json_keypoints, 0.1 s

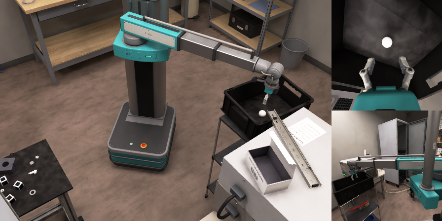R 370 805 271, -1 0 -100, -93 37 1, 54. Camera 1704 475 1433, -70 -12 -70, -17 99 0
{"arm": {"points": [370.6, 805.0, 391.2, 403.8, 791.2, 270.9, 335.4, 818.6, 271.5]}}

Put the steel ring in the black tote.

{"arm": {"points": [370.6, 805.0, 418.9, 403.8, 791.3, 298.7, 335.4, 818.7, 299.2]}}
